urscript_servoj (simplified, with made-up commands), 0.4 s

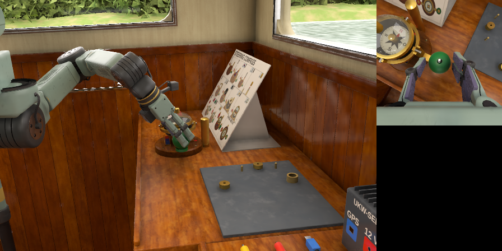R joints -70 103 71 140 101 92 -90, 644 29 911, 53 19 -83, 32 -95 -1, 61. Torso joints 580. Base. Camera 437 -937 1266, 22 92 -32, 97 -25 -4
servoj([-1.2277, 1.8031, 1.2403, 2.4458, 1.7642, 1.6083, -1.5696])
rq_move(126)
set_torso([0.580])
set_base([0.000, 0.000, 0.0000])

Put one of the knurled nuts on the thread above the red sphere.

servoj([-1.1192, 1.8658, 1.1778, 2.2819, 1.6834, 1.6376, -1.6332])
set_base([0.000, 0.000, 0.0002])
